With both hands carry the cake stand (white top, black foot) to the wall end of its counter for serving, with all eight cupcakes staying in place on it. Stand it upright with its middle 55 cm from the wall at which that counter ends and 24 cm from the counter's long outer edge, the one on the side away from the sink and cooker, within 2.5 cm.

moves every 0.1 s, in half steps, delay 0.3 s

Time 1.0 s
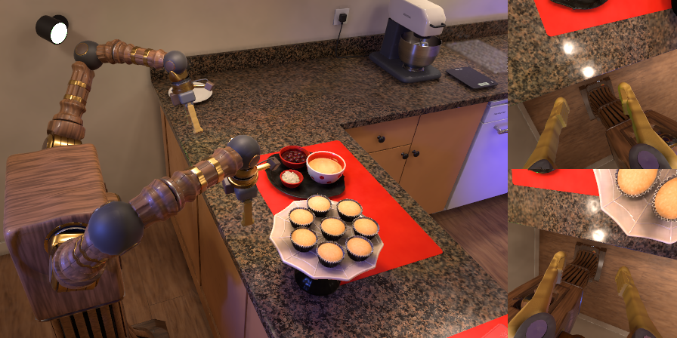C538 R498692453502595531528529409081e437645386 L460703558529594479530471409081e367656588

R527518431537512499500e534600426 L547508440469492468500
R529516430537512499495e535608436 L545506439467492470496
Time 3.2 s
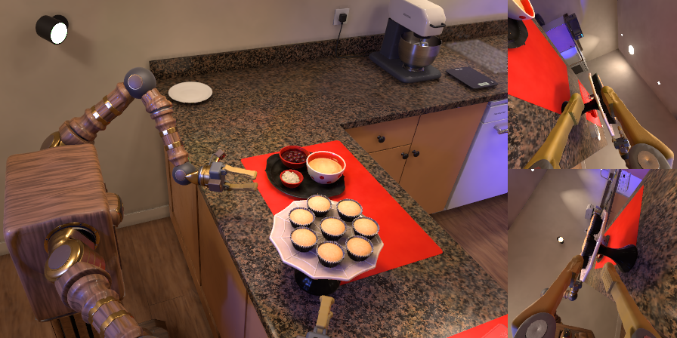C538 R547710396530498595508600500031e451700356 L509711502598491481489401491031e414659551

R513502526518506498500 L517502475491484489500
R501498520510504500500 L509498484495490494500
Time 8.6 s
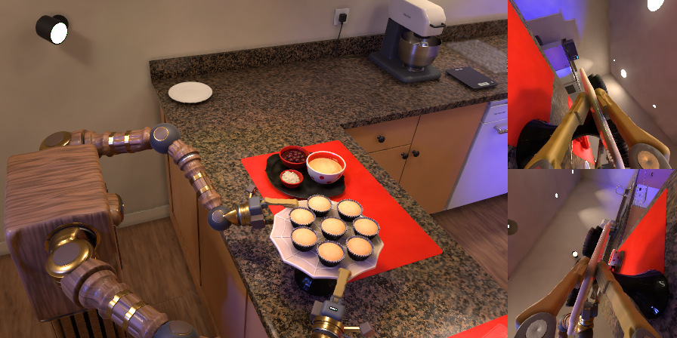C538 R560712422537479591509598520008e463704367 L537712479598479502479402498008e434692528

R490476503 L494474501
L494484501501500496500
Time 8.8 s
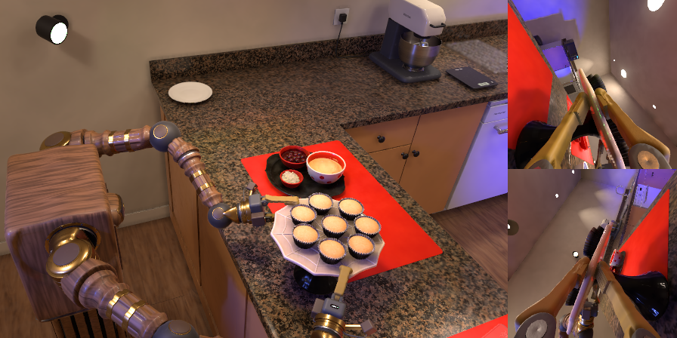C538 R560709422537478590509597521012e462703367 L537709479597478502478402499012e434690528

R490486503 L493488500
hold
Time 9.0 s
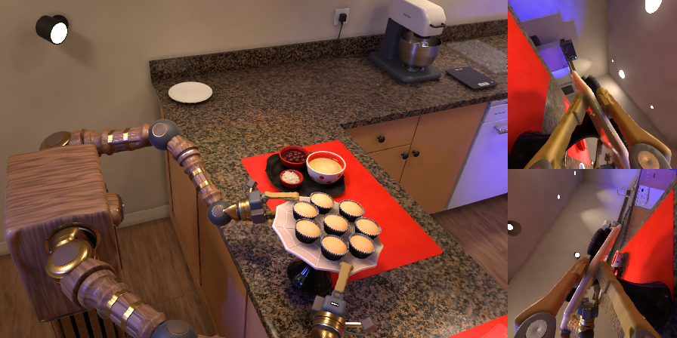C538 R560707422537477590509597521014e462702366 L537706479597477502477403499016e433689529

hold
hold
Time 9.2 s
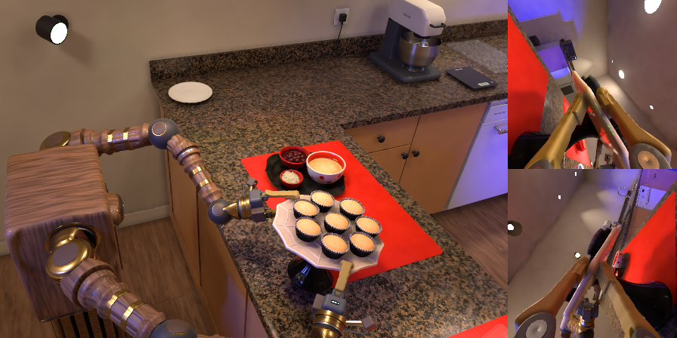C538 R560706422537477590510597521014e462702366 L537705479597477502477403499016e433688529

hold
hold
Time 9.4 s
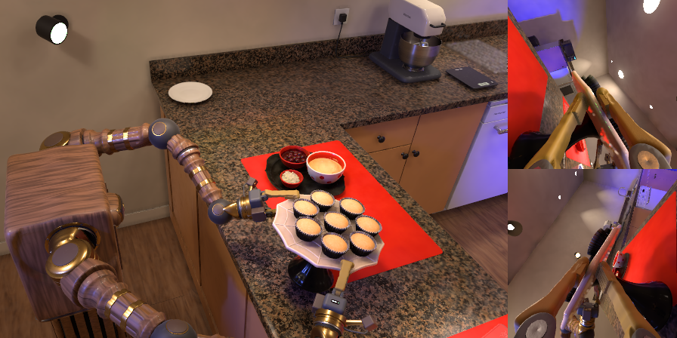C538 R560705422537476590510597522014e462702366 L537705479597476502476403499016e433688529

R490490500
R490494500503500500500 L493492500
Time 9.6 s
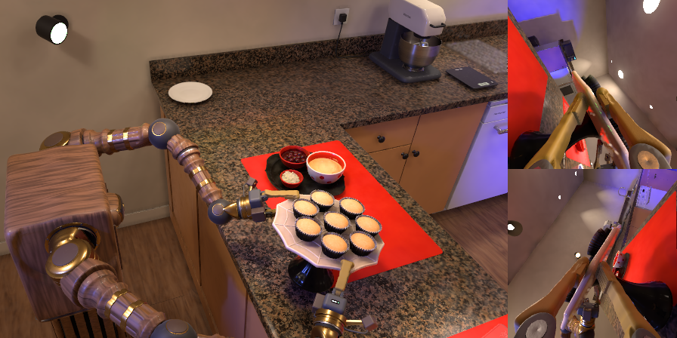C538 R560705422537477590510597521013e462702366 L537705479597477502477403499015e433688529

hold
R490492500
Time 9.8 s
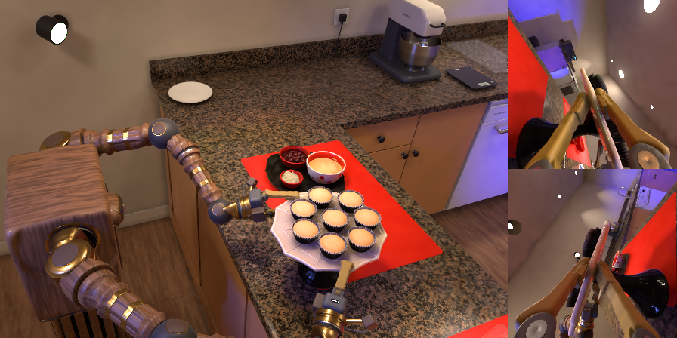C538 R560705422537477590510597521009e462702366 L537705479597477502477403498009e433688529

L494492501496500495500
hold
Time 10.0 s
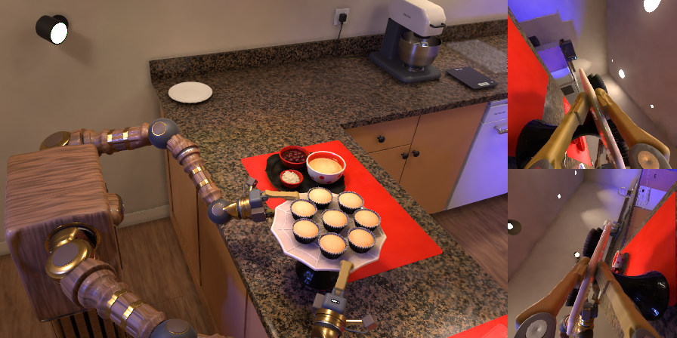C538 R560705422537477590510597521009e462702366 L537705479597477502477403498008e433688529

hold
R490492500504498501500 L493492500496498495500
